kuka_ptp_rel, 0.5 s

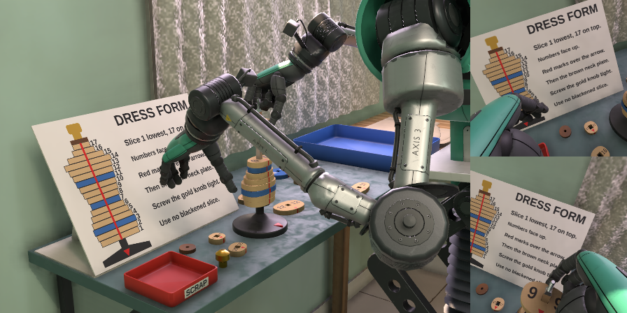R joints 78 26 -81 122 40 -81 101, 410 95 238, -1 39 -92, 100 1 -1, 26, tips 16 18 124, 15 74 125, 7 45 63, -10 43 56, -22 41 51. L joints -15 28 32 132 59 -82 11, 372 312 173, 1 -39 -92, -100 -1 0, 96, tips 15 12 123, 21 -106 124, 4 -106 125, -13 -107 122, -28 -104 102. Torso joints 280. Camera -295 1054 496, 60 -75 -27, -78 -62 -2

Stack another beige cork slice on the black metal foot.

R: PTP_REL {A1 -4.62, A2 0.49, A3 -5.67, A4 -2.28, A5 -7.88, A6 5.16, A7 2.04}
R: GRIP(11.2)
L: PTP_REL {A1 -0.03, A2 -0.01, A3 0.06, A4 0.03, A5 0.04, A6 -0.01, A7 -0.02}
